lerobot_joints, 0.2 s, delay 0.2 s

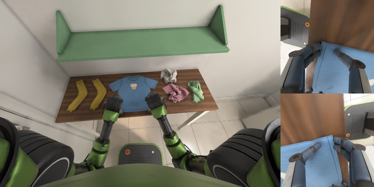R joints -28 -7 126 -20 -84 -152, 424 -76 817, 1 1 -100, -100 6 -1, 31, tips 0 -25 146, 12 23 147, -12 23 147. L joints -18 -14 132 -20 -83 -153, 404 153 818, 1 0 -100, 97 23 1, 31, tips 0 24 146, 12 -23 147, -12 -24 147. Torso joints 540. Base. Camera 98 0 1531, 52 0 -85, 0 -100 0
{"right_j1.pos": -28.5, "right_j2.pos": -7.0, "right_j3.pos": 126.4, "right_j4.pos": -19.8, "right_j5.pos": -83.7, "right_j6.pos": -152.4, "right_grip.pos": 24, "right_thumb_x.pos": 0.0, "right_thumb_y.pos": -24.7, "right_thumb_z.pos": 145.6, "right_index_x.pos": 11.5, "right_index_y.pos": 23.2, "right_index_z.pos": 146.5, "right_middle_x.pos": -11.5, "right_middle_y.pos": 23.0, "right_middle_z.pos": 146.8, "left_j1.pos": -18.5, "left_j2.pos": -13.5, "left_j3.pos": 132.3, "left_j4.pos": -20.0, "left_j5.pos": -83.2, "left_j6.pos": -152.5, "left_grip.pos": 24, "left_thumb_x.pos": 0.0, "left_thumb_y.pos": 24.4, "left_thumb_z.pos": 145.6, "left_index_x.pos": 11.5, "left_index_y.pos": -23.5, "left_index_z.pos": 146.6, "left_middle_x.pos": -11.5, "left_middle_y.pos": -23.7, "left_middle_z.pos": 146.6, "t1.pos": 539.8, "forward.pos": 0.0, "left.pos": 0.0, "turn_left.pos": 0.0}

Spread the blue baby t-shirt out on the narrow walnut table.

{"right_j1.pos": -27.9, "right_j2.pos": -6.1, "right_j3.pos": 125.3, "right_j4.pos": -19.4, "right_j5.pos": -83.7, "right_j6.pos": -152.9, "right_grip.pos": 13, "right_thumb_x.pos": 0.0, "right_thumb_y.pos": -17.0, "right_thumb_z.pos": 145.5, "right_index_x.pos": 11.5, "right_index_y.pos": 15.5, "right_index_z.pos": 146.5, "right_middle_x.pos": -11.5, "right_middle_y.pos": 15.8, "right_middle_z.pos": 146.8, "left_j1.pos": -17.7, "left_j2.pos": -12.5, "left_j3.pos": 131.2, "left_j4.pos": -19.4, "left_j5.pos": -83.4, "left_j6.pos": -153.3, "left_grip.pos": 13, "left_thumb_x.pos": 0.0, "left_thumb_y.pos": 16.5, "left_thumb_z.pos": 145.4, "left_index_x.pos": 11.5, "left_index_y.pos": -15.9, "left_index_z.pos": 146.6, "left_middle_x.pos": -11.5, "left_middle_y.pos": -15.6, "left_middle_z.pos": 146.7, "t1.pos": 539.3, "forward.pos": 0.0, "left.pos": 0.0, "turn_left.pos": 0.0}
